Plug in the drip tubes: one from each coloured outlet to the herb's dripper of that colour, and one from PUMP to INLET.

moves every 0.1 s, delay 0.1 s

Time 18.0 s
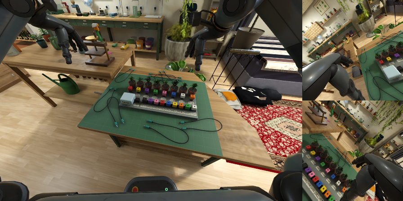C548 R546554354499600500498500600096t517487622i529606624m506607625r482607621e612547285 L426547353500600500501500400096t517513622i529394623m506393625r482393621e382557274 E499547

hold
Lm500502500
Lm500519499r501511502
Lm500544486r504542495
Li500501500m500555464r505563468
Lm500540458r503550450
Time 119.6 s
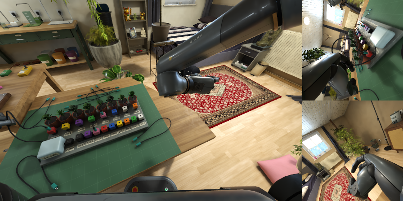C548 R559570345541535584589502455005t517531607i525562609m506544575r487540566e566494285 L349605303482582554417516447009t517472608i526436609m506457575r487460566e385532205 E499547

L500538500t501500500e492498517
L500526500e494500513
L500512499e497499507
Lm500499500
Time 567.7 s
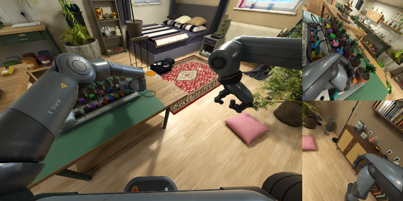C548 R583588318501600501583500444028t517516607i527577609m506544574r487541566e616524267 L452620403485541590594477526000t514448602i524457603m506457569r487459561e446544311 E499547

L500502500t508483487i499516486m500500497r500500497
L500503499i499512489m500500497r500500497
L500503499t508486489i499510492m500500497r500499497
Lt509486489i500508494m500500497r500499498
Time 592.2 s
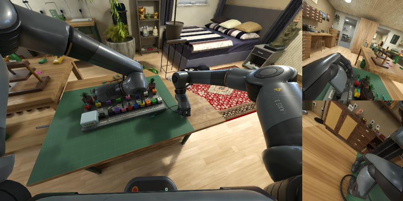C548 R551637346500600501521501402006t517531607i525562609m506544575r487540567e585551307 L437588341437555555572514568000t513450602i524455603m506456565r487458558e434510298 E499547

Ri500495500 Lt500512505m500500506r500501506
Rt500502500i500495500 Lt500505502i500496502r500501505
Ri500495500 Lt502491494i499509493m500500502r500500502
Rt500502500i500496500 Lt506479486i499519484m500500499r500500499
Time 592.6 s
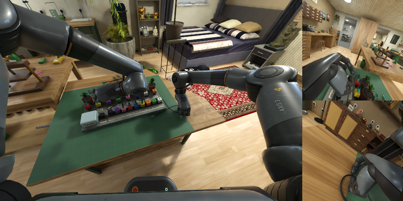C548 R551637346500600501521501402000t518535607i525556608m506544575r487540567e585551307 L437588341437555555572514568000t513458605i524449607m506456571r487459563e434510298 E499547

Rt500502501i500496501 Lt507475481i498522480m500500497r500500497
Rt500503501i500496501 Lt506483489i499515489m500500497
Rt500503501i500496501 Lt500512508i501487511m500500497r500500497
Rt500504500i500496499 Lt500514508i501484511m500501499r500500499
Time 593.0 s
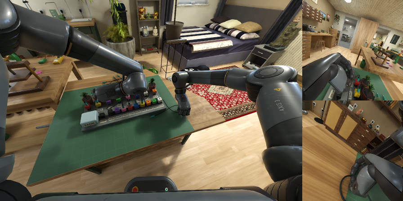C548 R551637346500600501521501402000t518537607i524551609m506544575r487540567e585551307 L437588341437555556572514568000t513449601i524459601m506455568r487459560e434510298 E499547

Ri500496499 Lm500501503r500500503
Rt500499500i500499500 Lt501507503i501493503m500501505r500500505
Rt500504498i500495497m500500499r500500499 Lt502494497i499506497m500500499r500499500
Rt501509496i500491495m500500497r500500497 Lt505481489i499517488m500500498
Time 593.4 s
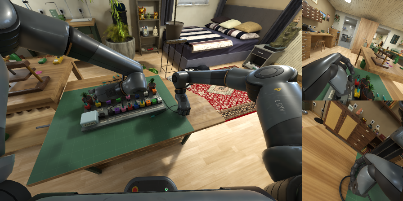C548 R551637346500600501521501402000t518537607i524551609m506544575r487540567e586551307 L437588341437555555572514568000t513460606i525447608m506457571r487459563e434510298 E499547

Rt501512494i499489492 Lt507475481i499522480m500500497
Rm500500497r500500497 Lt506482487i499516486m500500497r500500497
Rm500500497r500500497 Lt501512507i501489508r500499497
Ri499489493m500500497r500500497 Lt500514509i501485511m500500501r500501500
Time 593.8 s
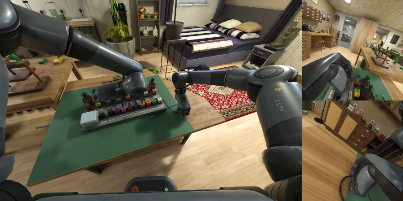C548 R551637346500600501521501402000t518537607i524550608m506544571r487541563e585551307 L437588341437555555572514568000t513448600i524458601m506456566r487458559e434510298 E499547

Rm500500497r500500497 Lt500513507m500500504r500501504
Rm500500497r500500497 Lt500510504m500500506r500502506
R501502500m500500497 Lt501501499i500500499m500500499r500499499
R501495499m500500497r500501497 Lt503489494i499511493m500500498r500499498
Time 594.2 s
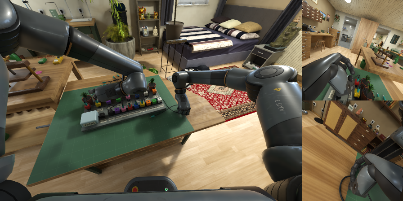C548 R551637346500600501521501402000t518537607i524550609m506544567r487541559e586551307 L437588341437555555572514568000t513460606i525446609m506456570r487459562e434510298 E499547

R500485499m500500497 Lt506478486i499520484m500500497
R499473499500500501500t501512494 Lt506477484i498520483m500500497r500499497
R498466500500500502500m500501498r500501499 Lt505485490i499513489m500500497
R496459500500500503500e506478494 Lt501513508i501487509m500500497
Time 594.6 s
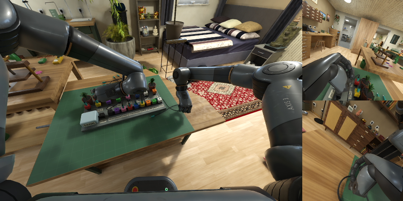C548 R551627346498600501521501402000t518537607i524550609m506544564r487542557e588545305 L437588341437555555572514568000t513447599i524460599m506455566r487457558e434510298 E499547

R495453500500500503500i499488492r500501499 Lt500514508i501485510m500501502r500501503
R494450501502500504500t501513494 Lt500513507m500501506r500502505
R492449501503499505500 Lt501505502i501496502m500500506r500502505
R490450500503498505500 Lt501502501i500499500m500499500r500500499
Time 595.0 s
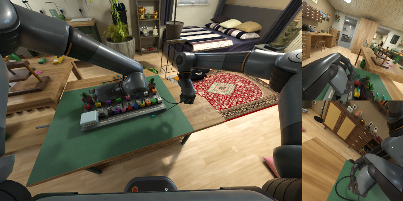C548 R548606346492600504521505402000t518538608i524550609m506545563r486543556e591535301 L437588341437555555572514568000t513459606i524447608m506457570r487459562e434510298 E499547

R488450501504498505500t501513493i499488491 Lt502491495i499509494m500499498r500499499
R486452501506498506500 Lt505482488i499517487r500499498
R484452501506498507500e501480491 Lt506478484i499519483m500500497r500499497
R482453502507498507500 Lt505485490i499513490
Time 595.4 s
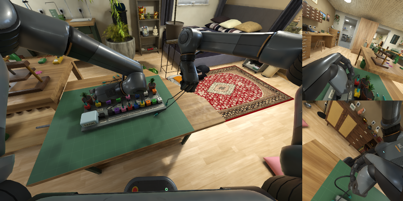C548 R541584347483598512523515404000t518538608i524550609m506545563r486543556e592527297 L437588341437555555572514568000t513448600i524459600m506456568r487458560e434510297 E499547

R479455502508497507500 Lt500513507i501487509m500500497
R476457502509496508500 Lt500514508m500501501r500501502
R474460503509495508500 Lt500513507i501487508m500501505r500501505
R475466503508495507500 Lt501504502i500496501m500500503r500501503
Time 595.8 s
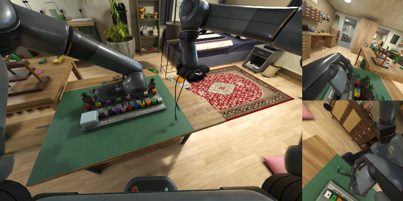C548 R531565348471593523526531408000t518538608i524550609m506545563r486543556e590521296 L437588341437555555572514568000t513458606i524448608m506456568r487459560e434510298 E499547

R477473502507496505500 Lt502497499i500503498m500499500r500500499
R481480502506497504500 Lt504484491i499515490m500500499r500500499
R486487501504498503500 Lt506477484i499520483m500500498r500499498
R493494500502499502500 Lt505481487i499517486m500500497r500499497
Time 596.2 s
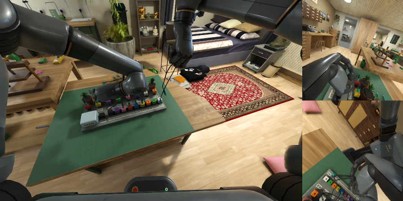C548 R522555350464589529528540413000t518538608i524550609m506545563r486543556e587518296 L437588341437555555572514568000t513451602i524456602m506456568r487459560e434510298 E499547

R497498500 Lt501510506i501491507
Lt500514508i501486510m500501500r500501500
R500500500 Lt500513507m500501504r500501504
Li501491504m500501506r500501506
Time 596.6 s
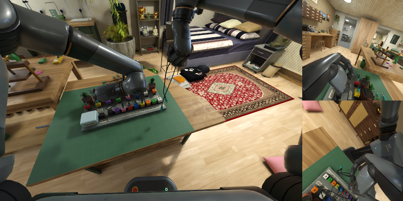C548 R521555350463588530528541413000t518538608i524550609m506545563r486543556e587517296 L437588341437555555572514568000t512457606i524449608m506456567r487459559e434510297 E499547

Lt501501500i500499500m500499500r500500501
Lt503488493i499511492m500499499
Lt506478485i499520484m500500498
Lt507476482i499521481m500500497r500499498
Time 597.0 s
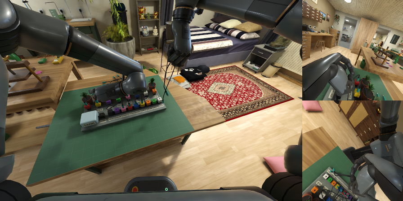C548 R521555350463588530528541413000t518538608i524550609m506545563r486543556e587518296 L437588341437555555572514568000t513453603i524452604m506456568r487459561e434510297 E499547

Lt506484489i499515489r500499497
Lt500513508i501487510m500500497
Lt500514509i501485511m500501502r500501502
Lt500513507m500501505r500501505
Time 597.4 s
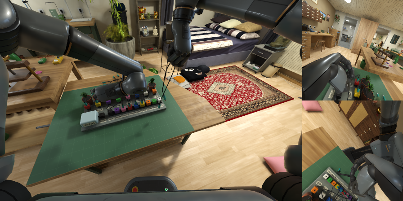C548 R521555350463588530528541413000t518538608i524550609m506545563r486543556e587518296 L437588341437555555572514568000t513452603i524454605m506456566r487458559e434510298 E499547

Lt501509504i501492504m500500507r500501506
Lt501501500i500500499m500500499r500499499
Lt502489494i499510493m500500497r500499498
Lt505479486i498519485r500500497
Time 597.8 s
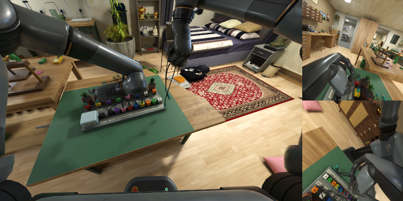C548 R521555350463588530528541413000t518538608i524550609m506545563r486543556e587518296 L437588341437555555572514568000t514457606i524449607m506456568r487458561e434510297 E499547

Lt507476482i499521481m500500497r500500497
Lt506484489i499514488m500500497
Lt501514508i501487510m500499498r500499498
Li501485511m500500502r500500502
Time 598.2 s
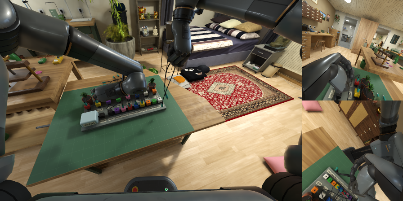C548 R521555350463588530528541413000t518538608i524550609m506545563r486543556e587518296 L437588341437555555572514568000t513448600i524458601m506456565r487458558e434510298 E499547

Lt500513507i501487508m500501506r500501505
Li501491504m500501507r500502506
Lt501503501i500498500m500500501r500500501
Lt502490494i499510493
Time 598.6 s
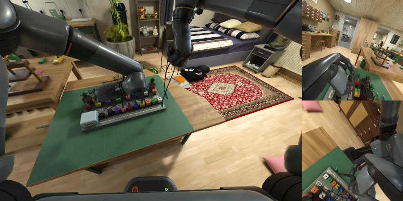C548 R521555350463588530528541413000t518538608i524550609m506545563r486543556e587518296 L437588341437555555572514568000t513460607i525446608m506456571r487459563e434510298 E499547

R501499501500501500500 Lt505479486i498519485m500500497r500499498
R503498503501502501500 Lt507475482i499522481m500500497r500500497
R506498506502504501500 Lt506482488i499515488m500500497r500500497
R508498507502506501500 Lt501513508i501487510m500500497
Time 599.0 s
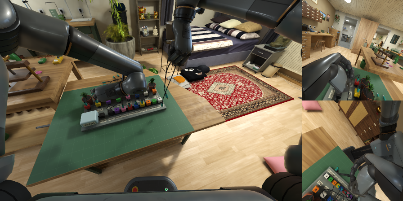C548 R523554351463587532525542413000t518538608i524550609m506545563r486543556e588518296 L437588341437555555572514568000t513447599i524460598m506455567r487459559e434510297 E499547

R509497509503508501500 Lt500514509i501485511m500501501r500500501
R511497511504509502500 Lt500513507m500501504r500501504
R513498512504511502500e508497493 Lm500500506r500501505
R514498513504513502500 Lt501500499i500501499m500499498r500499498
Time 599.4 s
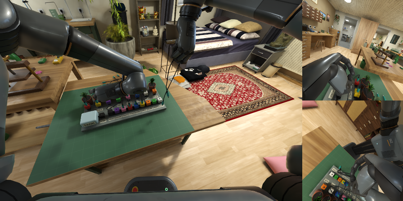C548 R528553356466585541512547412000t518538608i524550609m506545563r486543556e591517293 L437588341437555555572514568000t513460607i525446609m506457570r487460562e434510297 E499547

R516498516505514502500 Lt502490494i499510493m500500497r500499497
R517499517505516502500 Lt505479487i498519486m500500497
R517501516505517503500 Lt507477483i499520482m500500497r500499498
R516504512505517503500 Lt506484490i499513489r500499497
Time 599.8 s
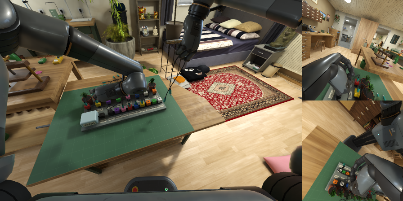C548 R535553364475580554489553416000t518538608i524550609m506545563r486543556e595518291 L437588341437555555572514568000t513447600i524459600m506456567r487458559e434510297 E499547

R513506506504516503500 Lt501513508i501487509r500499499
R509507501504516503500 Lt500514509i501485510m500501503r500501503
R505510495501517502500 Lt500513507m500501506r500502506
R501512489498517502500 Lm500500507r500502506
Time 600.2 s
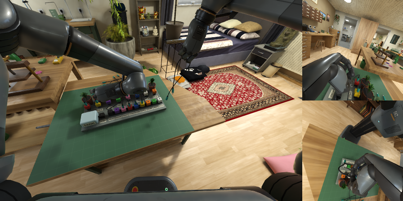C548 R540556365487577563467556424000t518538608i524550609m506545563r486543556e600519286 L437588341437555555572514568000t512456606i524449607m506457568r487459561e433510298 E499547

R497514484496515503500 Lt501503501i500498501m500499500r500499500
R495517479494514504500 Lt502491495i499509494m500499498r500499498
R491519473493513505500 Lt505480487i498519486
R488521468492513506500 Lt507475481i498522480m500500497r500500498
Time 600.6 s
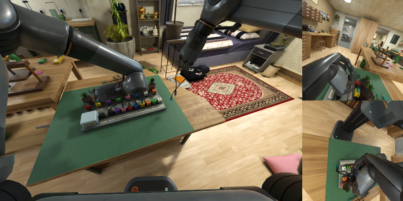C548 R538563356495581558447548430000t518538608i524550609m506545563r486543556e605521282 L437588341437555555572514568000t513455604i524452605m506456569r487458561e434510297 E499547

R485523464492513506500e511502487 Lt506482487i499516487m500500497r500500497
R483524463492512506500 Lt501513507i501488509m500500497
R482525464491510506500 Lt500514509i501485511m500501501r500500501
R483529465489507506500 Lt500513507m500501505r500501504
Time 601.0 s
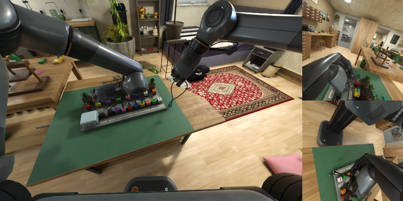C548 R531574340498587549431534436000t518538608i524550609m506545563r486543556e610522277 L437588341437555555572514568000t513452603i524455604m506456566r487458559e434510298 E499547

R484532467488503504500 Lm500501506r500501506
R485532469487498502500 Lt501500500i500500499m500500499r500500499
R485535470487495500500 Lt502490494i499510493m500500497
R486537473488493500500 Lt505479487i498519486r500500497
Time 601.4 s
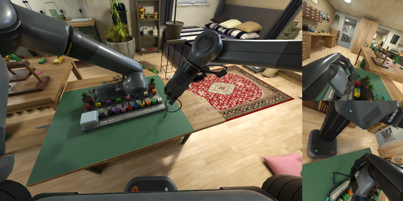C548 R523589326495595532430519431000t518538608i524550609m506545563r486543556e610526280 L437588341437555555572514568000t513457605i524449606m506456568r487459561e434510298 E499547

R488539475488494500500 Lt507477482i499520482m500500497r500499498
R489540478488495499500e490512519 Lt506484489i499514489m500500497r500499497
R490542481490497498500e489512519 Lt501513508i501487509m500499498r500499498
R491544483491499498500e488516519 Lt500514509m500500503r500501503
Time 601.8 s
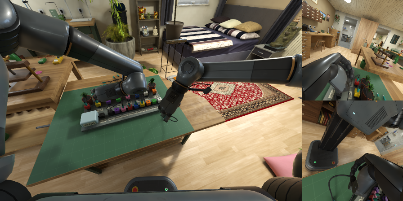C548 R518607315495599515436508424000t518538608i524550609m506545563r486543556e605532288 L437588341437555555572514568000t513448600i524458601m506456565r487458558e433510298 E499547

R492542485492500499500 Lt500513507i501487508m500500506r500501506
R494538488493501499500 Lm500501507r500501506
R495534490495502498500 Lt501503501i500498501m500500499r500499500
R496531492496502498500 Lt502491495i499509494m500500498r500500498
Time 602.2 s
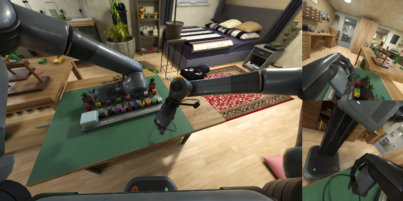C548 R516624309497600504435501424000t518538608i524550609m506545563r486543556e601540295 L437588341437555555572514568000t513460607i525446609m506456571r487459563e433510297 E499547

R497526494497502499500 Lt505480487i498519486m500500497
R498520496498502499500 Lt507475481i498522480m500500498r500500498
R499515498499502499500 Lt506481487i499516486m500500497r500500497
R499511498499501499500 Lt501512508i501487509m500500497
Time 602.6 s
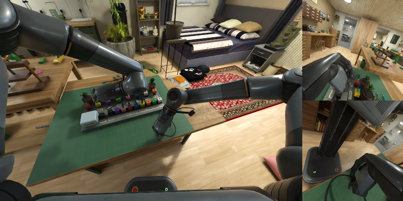C548 R515634307499600500433500426000t518538608i524550609m506545563r486543556e599545298 L437588341437555555572514568000t513447599i523461598m506455567r487459560e433510297 E499547

R500507499 Lt500514509m500501501r500500501
Lt500513507i501487508m500501505r500501504
Lm500500506r500501506
Lt501501499i500500499m500499498r500499499
